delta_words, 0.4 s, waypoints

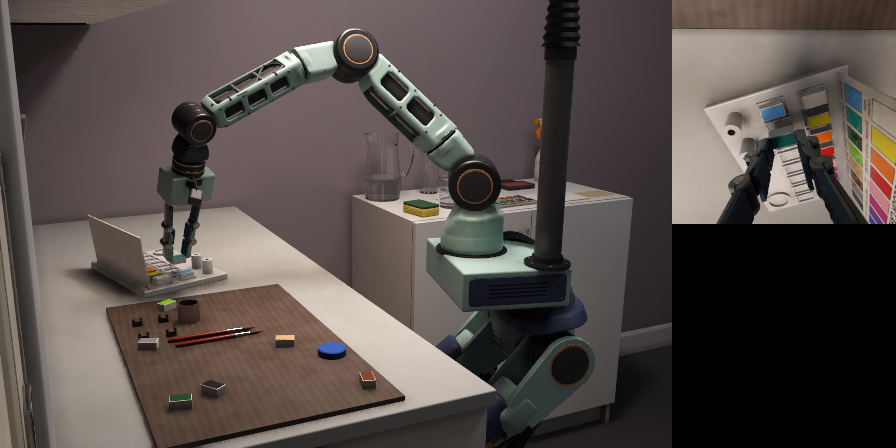R -330 405 1456, -22 94 26, -78 -1 -62, 29. Base. Camera 482, 0 24 97, 100 1 0

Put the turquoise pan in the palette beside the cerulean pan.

R left 2 down 10 away 7 tipaway 1 ccw 1 close 10
